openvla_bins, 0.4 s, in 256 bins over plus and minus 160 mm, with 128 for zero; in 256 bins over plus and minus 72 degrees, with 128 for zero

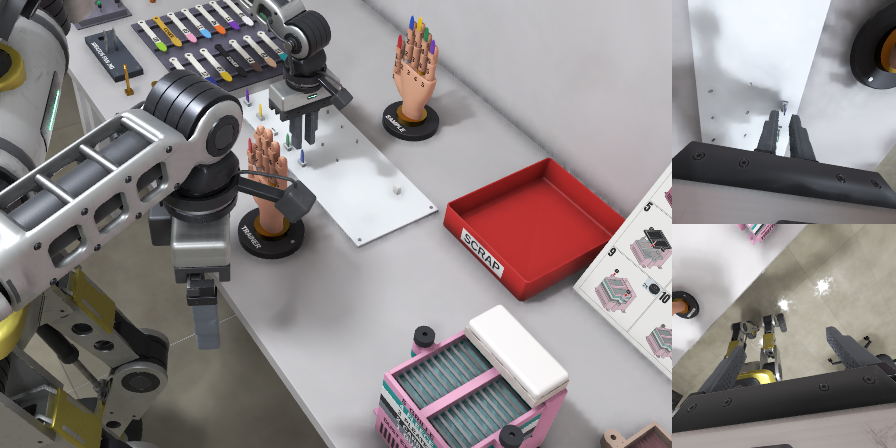R -123 61 766, -6 69 72, 10 72 -68, 110. L -57 -149 1375, -5 70 72, -84 36 -41, 16. Base. Camera 1758, 6 -69 -72

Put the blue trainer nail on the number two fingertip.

128 128 128 128 128 128 255 127 138 138 129 128 128 37 128 128 128
